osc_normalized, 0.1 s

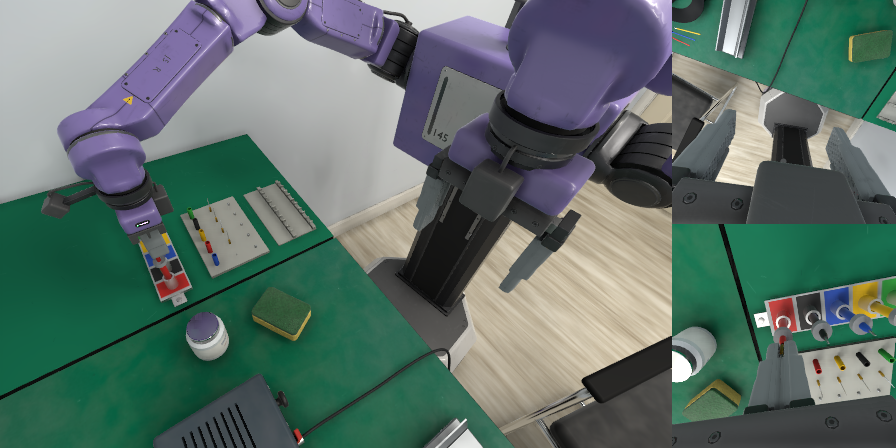R 640 -262 125, 0 0 -100, -17 -99 0, 4. L 431 137 340, 0 0 -100, 0 -100 0, 94. Base. Camera 692 182 600, -51 -44 -74, -71 70 7

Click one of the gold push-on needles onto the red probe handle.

[-0.001, -0.002, -0.012, 0.000, 0.000, 0.000, 1.00, 0.000, 0.000, 0.000, 0.000, 0.000, 0.000, -1.00, 0.000, 0.000, 0.000]
